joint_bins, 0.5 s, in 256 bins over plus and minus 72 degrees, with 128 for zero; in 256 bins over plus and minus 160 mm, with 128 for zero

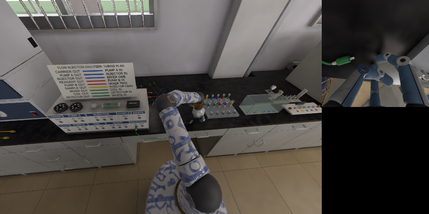R joints -22 70 -62 93 60 51 33, 546 -208 8, 1 -25 -97, 3 -97 25, 22, tips 0 28 103, 15 2 140, -12 4 141. Torso joints 544. Base. Head -5 47. Camera 18 145 748, 68 -6 -73, -9 -100 0

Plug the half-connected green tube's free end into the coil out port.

119 125 121 132 122 127 134 51 128 128 127 117 132 127 133 129 127 128 128 128 128 128 128
